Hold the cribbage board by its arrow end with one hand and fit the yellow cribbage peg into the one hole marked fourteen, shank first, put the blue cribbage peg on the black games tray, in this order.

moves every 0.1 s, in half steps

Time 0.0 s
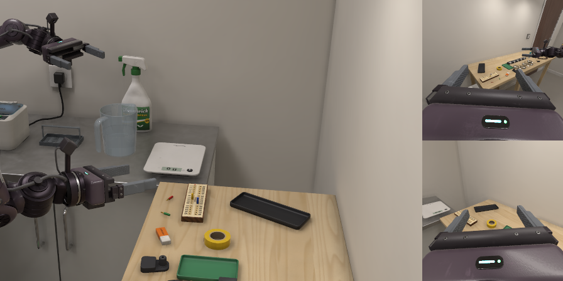C523 R468634513583507555555484418110e410564440 L416609639578507437437508423110e290623659

R497498499500500500460 L497498499
R504506520493496504460
R514516550483490512460
R517522566476488518500
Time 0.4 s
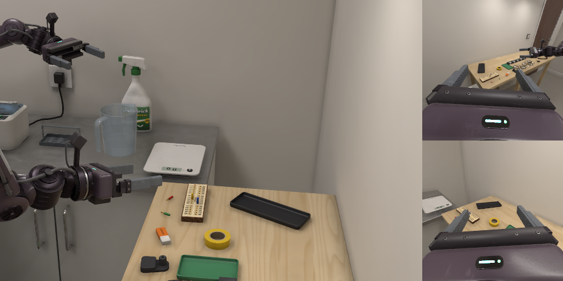C523 R471636520580517558560481422105e410563441 L416609638578507437437507423110e290623659

R516524570472488519500
R516522570472486519468
R517522568472486519500
R517524566471486520500
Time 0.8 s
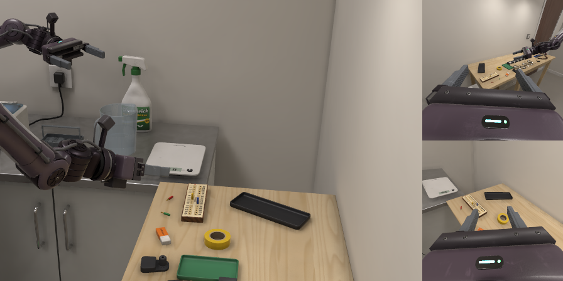C523 R474641534572537560569476432066e410562441 L416609639578507437437507423110e290623659

R517524566472486519500
R516522564472488519500
R516522564472488519500
R518522564472488519500
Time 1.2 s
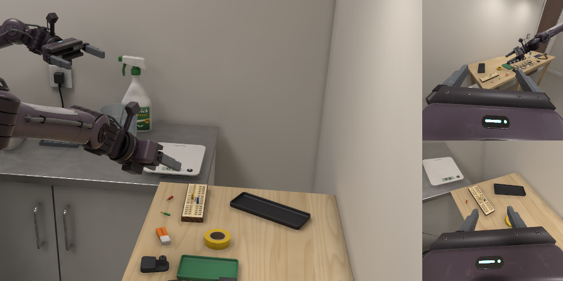C523 R479647551557560556580473446066e419575442 L416609639578507437437507423110e290623659

R517522562471488520500
R517522560471488520500
R515522562472486519500
R512522565472486519500
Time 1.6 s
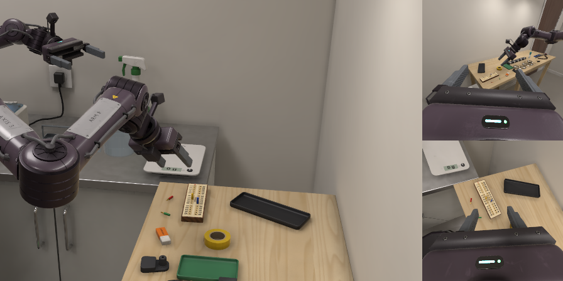C523 R484652566542578547588476460066e437606458 L416609638578507437437507423110e290623659

R510522564471486520500e576542633
R510522564471486520500e568498630
R513518563472486517500e557478627
R512520563472486517500e547456624
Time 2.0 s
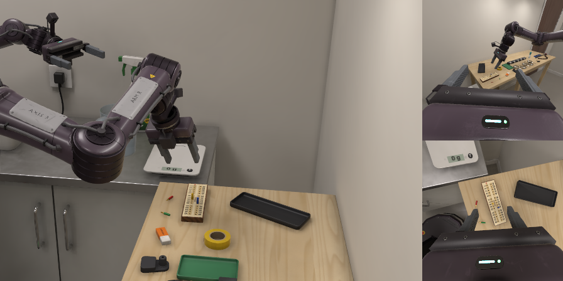C523 R487657581525591532595483474066e451609486 L416609639578507437437507423110e290623659

R513520561472488519500e538432620
R516522556474488517500e524430622
R514530552474488517500e507442634
R512534544476488516500e490458635
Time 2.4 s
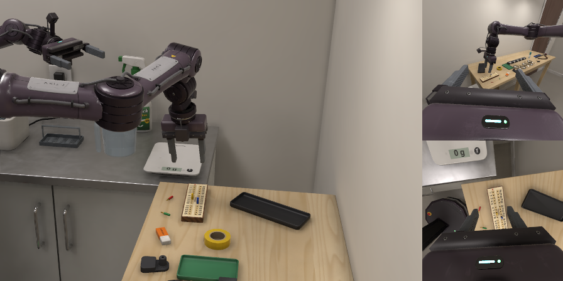C523 R490663592511598515599491485066e456595513 L416609639578507437437507423110e290624659

R511534536480490515500e473472628
R509536529483492512500e463480629 L497500497
R504530520486494509500e453490618
R506514513491496505500e451498597
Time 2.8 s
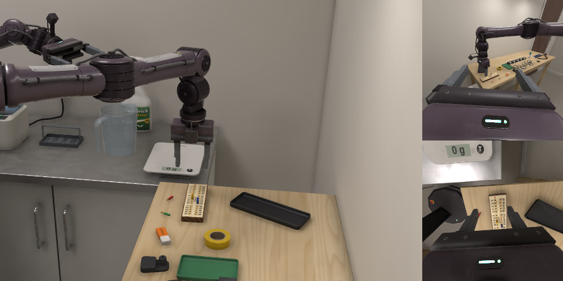C523 R492671600500600500600500494066e449590540 L416609639578507437437507423110e290623659

R504502505e469500556 Le505498503
Re486500521
hold
R495500491
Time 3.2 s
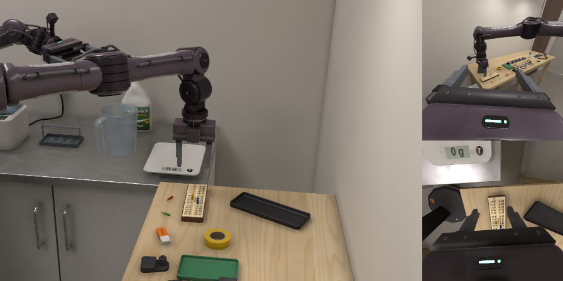C523 R493671601500600500600500494066e446589546 L416609639578507437437507423110e290624659

hold
hold
hold
hold
hold
